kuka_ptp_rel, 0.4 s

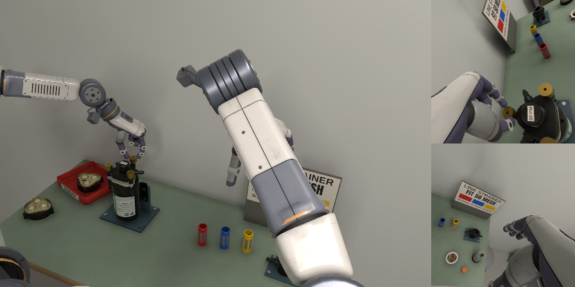R joints 104 53 -69 113 -101 98 -123, 513 -215 474, 0 0 -100, 100 0 0, 96, tips 15 -12 123, 21 106 124, 4 106 125, -13 107 122, -28 104 102. L joints 96 57 -108 87 106 -42 -20, 620 285 214, 0 0 -100, -74 68 1, 10, tips 16 -30 124, 15 -64 124, 7 -45 63, -10 -43 56, -22 -42 51. Torso joints 761. Camera 13 -544 875, 66 55 -52, 67 -74 6

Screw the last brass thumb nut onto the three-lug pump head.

R: PTP_REL {A1 -0.28, A2 0.09, A3 -0.15, A4 0.39, A5 -0.25, A6 -0.22, A7 0.28}
L: PTP_REL {A1 3.23, A2 -0.64, A3 -4.43, A4 9.14, A5 -32.76, A6 -3.57, A7 54.22}
L: GRIP(11.8)
L: SET_thumb({thumb_x -0.2, thumb_y 1.7, thumb_z 0.0})
L: SET_index({index_x 0.0, index_y -1.5, index_z 1.0})
L: SET_middle({middle_x -0.4, middle_y 0.6, middle_z 6.8})
L: SET_ring({ring_x 0.2, ring_y 1.1, ring_z 5.4})
L: SET_little({little_x -0.3, little_y 0.4, little_z 4.5})
SET_torso({t1 3.3})
